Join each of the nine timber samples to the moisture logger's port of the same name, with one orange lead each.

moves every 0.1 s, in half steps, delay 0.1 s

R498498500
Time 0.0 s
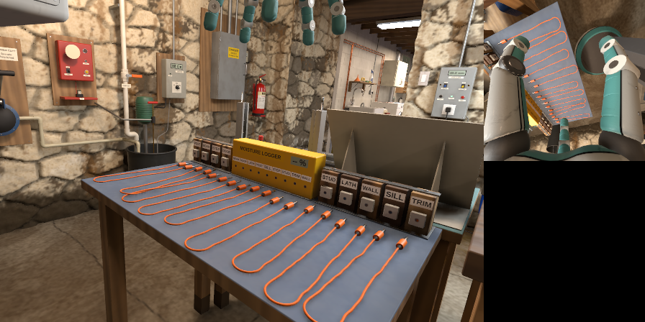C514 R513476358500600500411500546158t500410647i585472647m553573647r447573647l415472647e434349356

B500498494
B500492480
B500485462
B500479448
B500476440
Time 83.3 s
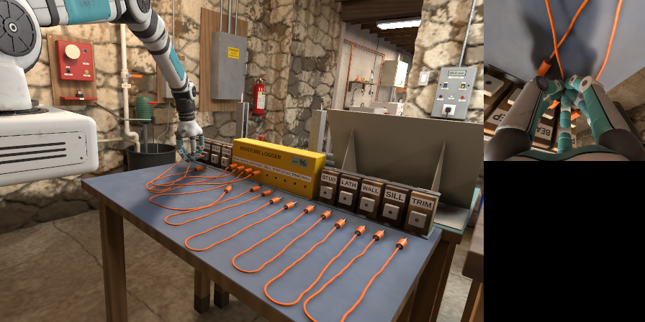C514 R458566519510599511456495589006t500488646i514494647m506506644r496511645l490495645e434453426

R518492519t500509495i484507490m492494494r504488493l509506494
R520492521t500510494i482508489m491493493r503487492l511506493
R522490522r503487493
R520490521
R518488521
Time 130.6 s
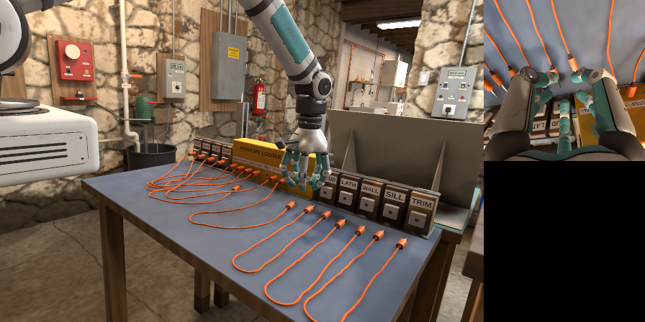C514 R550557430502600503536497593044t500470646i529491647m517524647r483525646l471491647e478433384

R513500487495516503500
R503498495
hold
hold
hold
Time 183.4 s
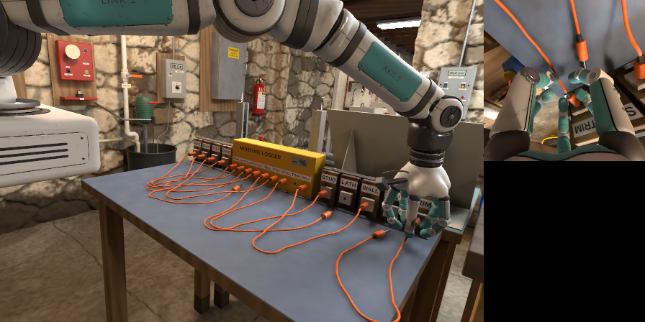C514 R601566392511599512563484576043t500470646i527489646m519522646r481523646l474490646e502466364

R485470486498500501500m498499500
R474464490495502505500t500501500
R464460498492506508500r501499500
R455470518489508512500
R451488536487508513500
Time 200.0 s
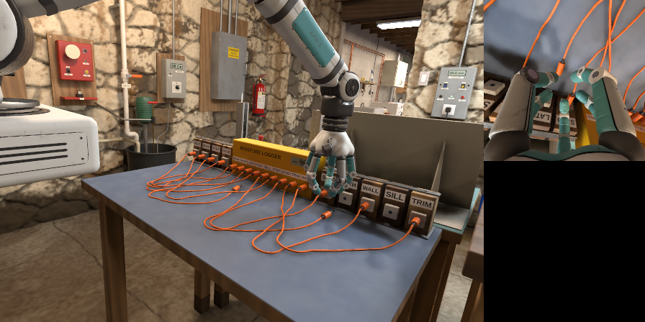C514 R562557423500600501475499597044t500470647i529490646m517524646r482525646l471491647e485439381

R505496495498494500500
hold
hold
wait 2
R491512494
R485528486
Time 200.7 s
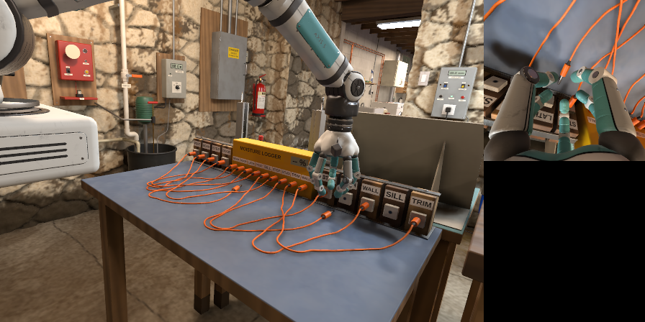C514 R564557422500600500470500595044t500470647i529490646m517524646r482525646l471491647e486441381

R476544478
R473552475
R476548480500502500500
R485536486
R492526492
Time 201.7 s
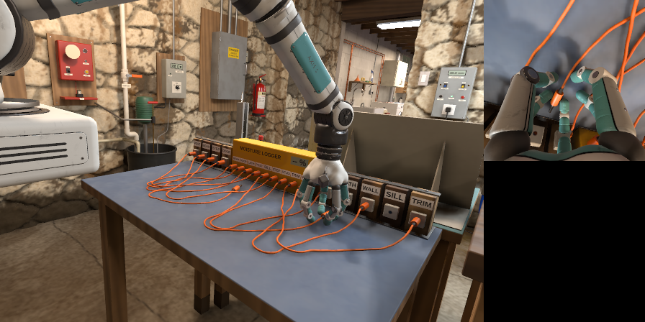C514 R558573416500600500471500596044t500471647i529490646m517524646r482525646l472491646e488444381

Rt500510500i490503500m494491500r506491500l510504500
Rt500511500i489503500m493491500r507491500l511504500
Rt500510500i488504500m493491500r507490500l499500500
Rt500505500i494502500m497496500r503494499
R495506497t500500499i494502500m497496500r504492499
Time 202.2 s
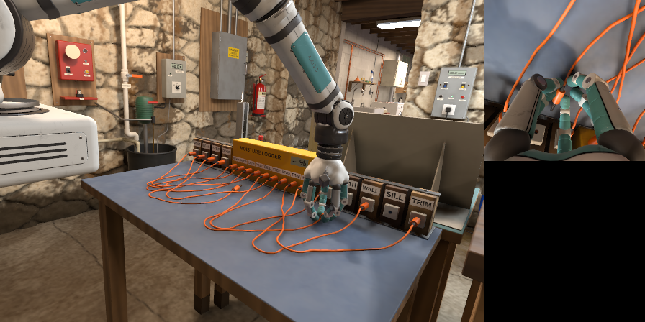C514 R558573417501600500471500596020t500484647i518494647m510514647r489518648l480492648e488444381

Rt500503498i495501497m498497498r503493497l508504498
Rt500507496i490503494m495493495r505490494l514506495
Rt500509496i490503493r506490493l515506494
Ri491502495m496495496l513506494
Ri492501496
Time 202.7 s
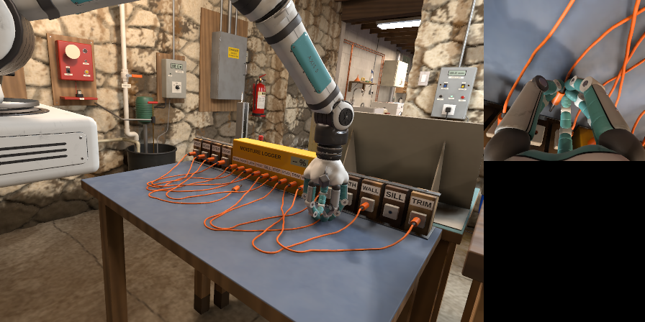C514 R558573417501600500471500596009t500487646i513497646m506508644r495515646l483492646e488445381

Rt500505498r501490496
Rm498497498
hold
hold
hold
hold
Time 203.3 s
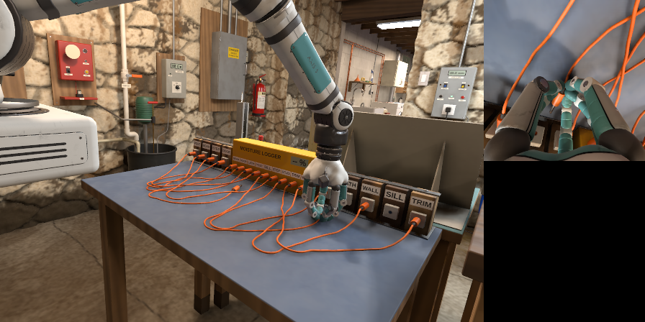C514 R558573416500600500471500596008t500488646i513498646m505507643r495515646l485491646e488445381

hold
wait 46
R497486495
R497470493
R506452483
R516444469502500499500
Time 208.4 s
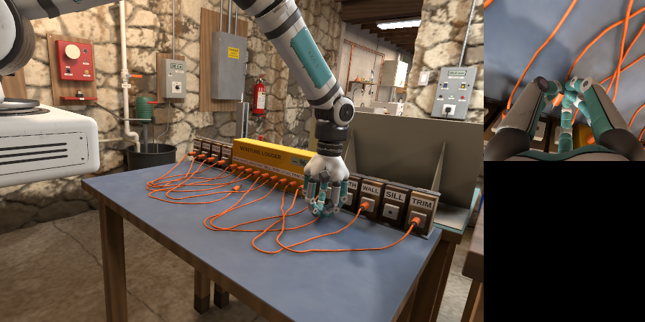C514 R558569416500600500471500596008t500488646i513498646m504506643r495515646l485492646e487443380

R537456449
R555476433503500497500
R567492423505500497500
R569496424505500497500
R562500438503500495500
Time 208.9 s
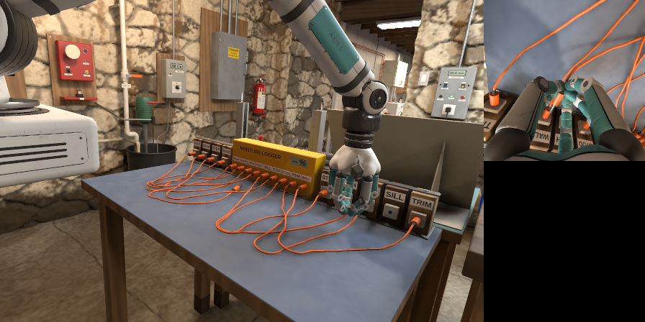C514 R570562400502600503471497596008t500488646i513498646m504506643r495515646l485491646e489440371

R553506459503498495500
R540512487503498495500
R529516509503500497500
R519514517
R509510512
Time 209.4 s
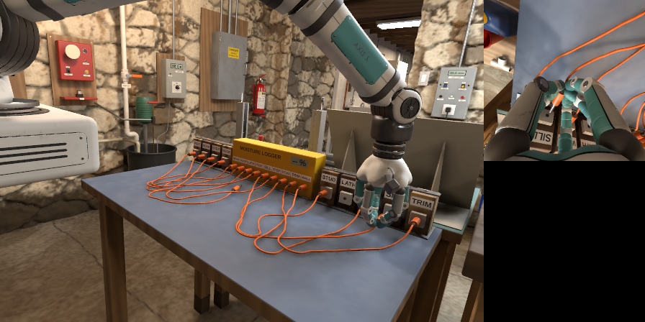C514 R583565395505600506470495595008t500488646i513498646m504506643r495515646l485491646e495448366

R503504505500500498500
hold
hold
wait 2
R498496501
hold
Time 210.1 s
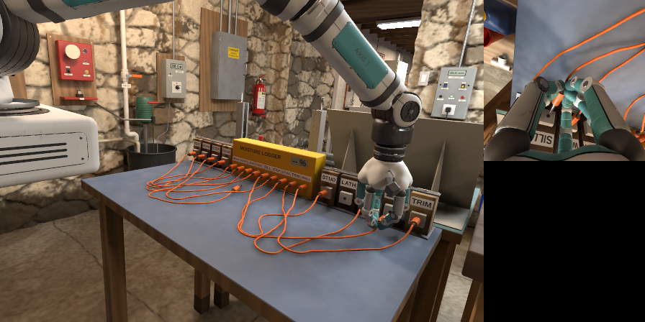C514 R584566396506600507470495595008t500488646i513498646m504506643r495515646l485491646e496450367

hold
R498498500
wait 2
R503496505497498503500
R508492508492498506500
R510492511492498508500
R510492511492498508500
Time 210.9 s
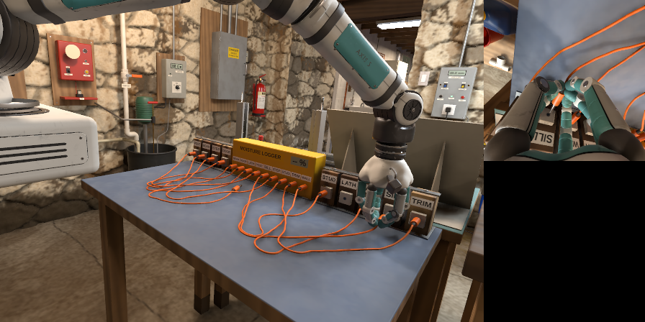C514 R585565397503600504470497595008t500488646i513498646m504506643r495515646l485491646e497453368

R508496508495498505500
R508498508
R508498510
R507498512
R510496511
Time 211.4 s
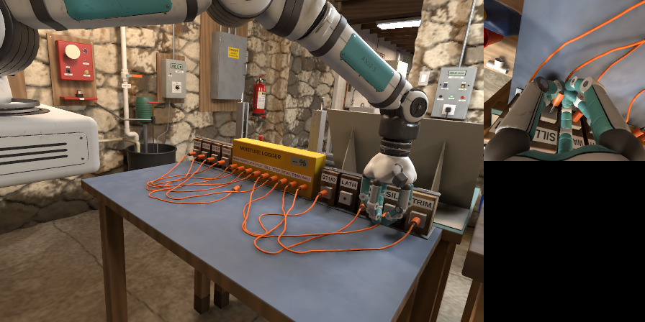C514 R587565400499600500469500595008t500488646i513498646m504506643r495515646l485491646e499461371

R508496510
R508496510
R508496510
R506496510
R501496504
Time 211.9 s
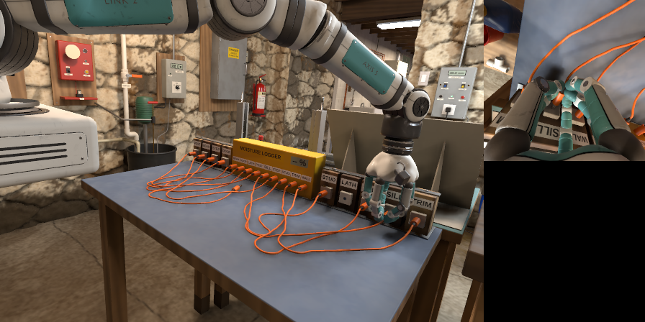C514 R590565402499600500469500595008t500488646i513498646m505506643r496515646l485491646e500466372

hold
hold
R498496500t500504498i493500496m499499500r502491496l506506497
R496496499t500498499i499498498m503504502r498496498l501504499
R496486499t500492500i505496500m507510503r495502500l496502500
R496476499500498498500t500490501i507496501m508511504r493503500l494502501
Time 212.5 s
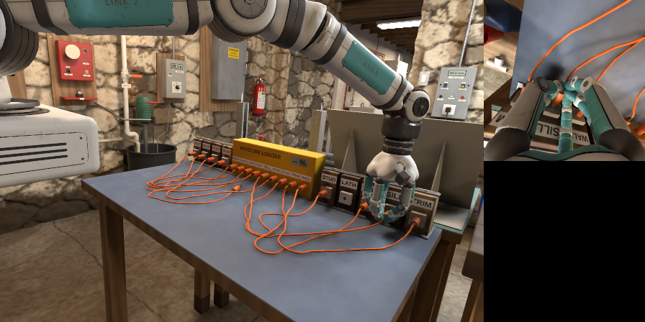C514 R590565402499600500469500595008t500488646i514498646m505506643r495515646l485491646e499466372

R492476492506490493500i507495501r493503500l495502500
R485486484513484487500i504498501m503505501r495502501
R484498480516482483500t500499500
R488512483514484485500t500502500i499501500m499498500r500499500l501501500
R492524490508490492500t500505500i495502500m498496500r503496500l505502500
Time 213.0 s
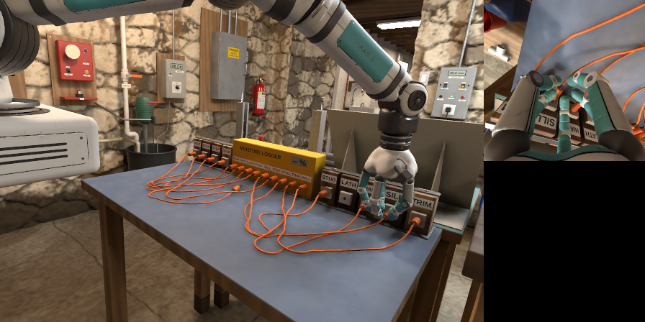C514 R588561400507599508459495591028t500478647i521493646m512517646r487518647l479493646e496452368

R497528497t500505500i492503500l508503500
R498518500t500505500i495501500m497496500r503496500l504501500
Rt500505500i495502500m497496500r503495500l505502500
R498496500t500505500i496501500m497496500l499500500
R500494500t500502499i496501498m498497498r502497498l504502498
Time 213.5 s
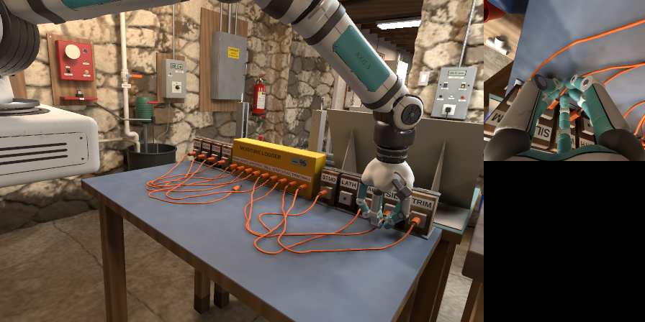C514 R587566399510599512455494589016t500485647i515495647m509513647r491514647l485495647e497452367

R503494503t500506497i490503495m495493496r505492495l510504495
R506494508t500509495i485505491m492489493r508488492l515506492
R507494512t500510495i482505490m491489492r508486491l516506491
R509494512m493491493
R513492515
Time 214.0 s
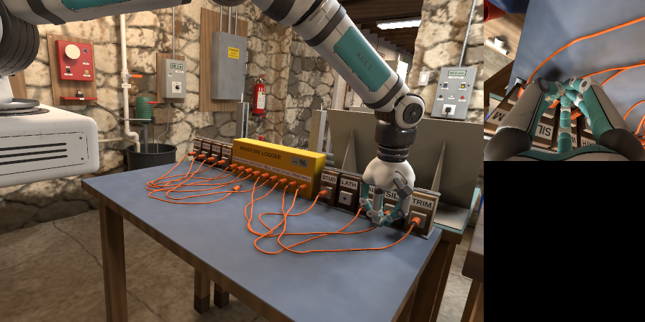C514 R588566400510599512455494589004t500491645i513496647m506506644r496510645l490494645e497453368

R516492518
R519492523r504489494
R521492525
R521492523
R518490521t500507496i485506490m492495495r503490494l512507493
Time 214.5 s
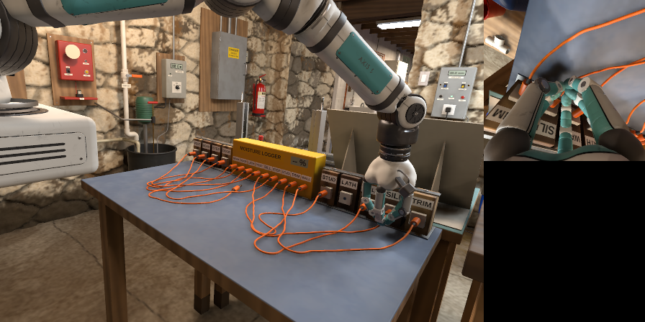C514 R591566403510599512456494589003t500490645i512495647m507504643r498509644l490494645e498458369

Ri485507491l510507494
R514490518t500507496i485507491m491497496r500491496
Ri486507491m491497496r499492496l509506494
Rt500506497i486507492m492498497r498493497l508506495
R513492515i487506492m494497497r500495498l507506496
R504494507t500500499i493504495m498502499r496500500l501504498
R494498499t500489500i505500497m505512501r489509502l489500500
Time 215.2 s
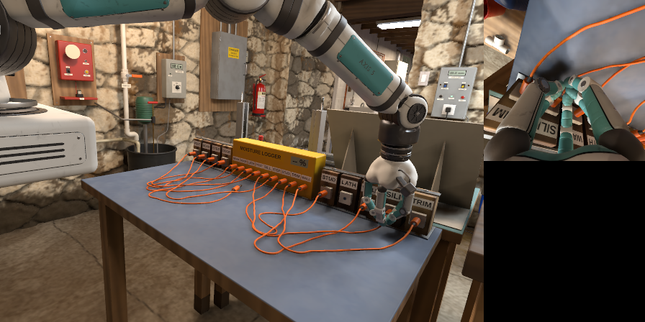C514 R591566403509599511456494589004t500489646i514493648m510503644r501509643l491493645e499459369

R493500496t500482501i513498498m509518502r485515503l482498501
R493498494t500483501i514497499m509518503r486513503l482498502
R491490494i514497500m505512502r488511502l483499502
R488480491i506499501r494504501l491499501
R485470486r498501500l497499500
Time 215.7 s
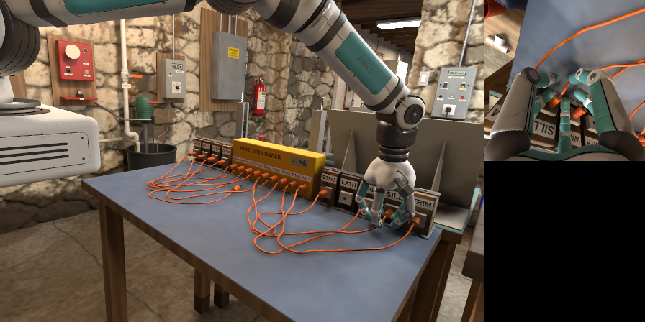C514 R590566402510599512455494589041t500471647i527491646m517522646r484524647l473491646e498455369

R478466487r500499500l501500500
R460458495i499500500
R440458511
R419470539
R406486560498498501500
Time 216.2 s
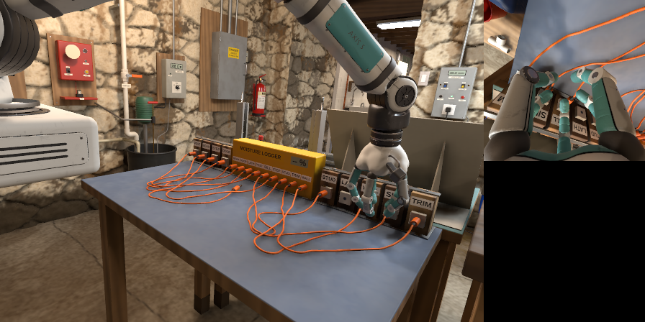C514 R582557401511599512455494589044t500470646i529491647m518524647r482525647l471491646e492442367

R399496573495496503500
R400498577495494503500
R400500577495494505500
R400500577495492505500
R398500577495492505500
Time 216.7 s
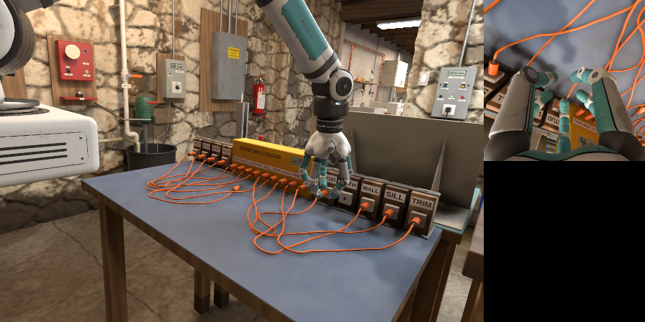C514 R556556420509599509452496588044t500470646i529491647m518524647r482525647l471491646e480430377

R398500577495492505500
R400498577497492505500
R400500577497492505500
R400500575495494505500
R400500575495494505500
